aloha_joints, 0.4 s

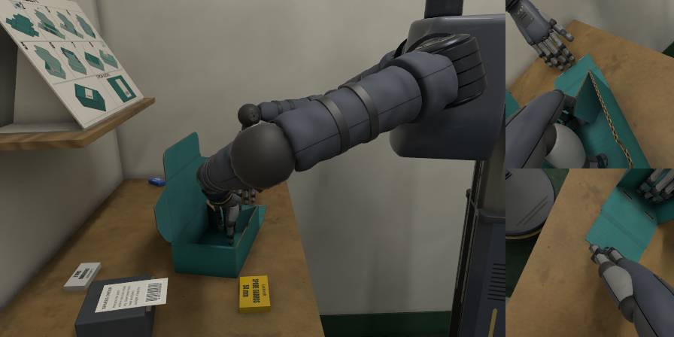R joints 55 37 -64 85 68 -86 -50, 526 -226 47, 2 -50 -86, -2 86 -50, 26, tips 55 104 74, 27 143 96, 5 147 108, -17 145 98, -39 121 88. L joints 70 39 -100 90 100 -37 -43, 499 84 17, 1 0 -100, -14 99 0, 52, tips 15 -14 125, 21 -80 126, 4 -81 125, -12 -81 122, -27 -83 110. Torso joints 724. Base. Camera 173 928 487, 29 -91 -31, -96 -29 -4
[1.223, 0.672, -1.737, 1.563, 1.739, -0.647, -0.752, 0.54, 0.015, -0.014, 0.125, 0.021, -0.080, 0.126, 0.004, -0.081, 0.125, -0.012, -0.081, 0.122, -0.027, -0.083, 0.110, 0.958, 0.649, -1.123, 1.487, 1.182, -1.493, -0.880, 0.27, 0.055, 0.104, 0.074, 0.027, 0.143, 0.096, 0.005, 0.147, 0.108, -0.017, 0.145, 0.098, -0.039, 0.121, 0.088, 0.724, 0.000, 0.000, 0.000]

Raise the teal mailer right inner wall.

[1.197, 0.664, -1.736, 1.534, 1.752, -0.640, -0.786, 0.48, 0.012, -0.021, 0.124, 0.021, -0.082, 0.125, 0.004, -0.082, 0.126, -0.012, -0.081, 0.122, -0.027, -0.082, 0.110, 0.844, 0.697, -1.010, 1.374, 1.387, -1.334, -1.122, 0.32, 0.055, 0.104, 0.074, 0.027, 0.143, 0.096, 0.004, 0.157, 0.098, -0.017, 0.145, 0.098, -0.040, 0.123, 0.085, 0.723, 0.000, 0.000, 0.000]
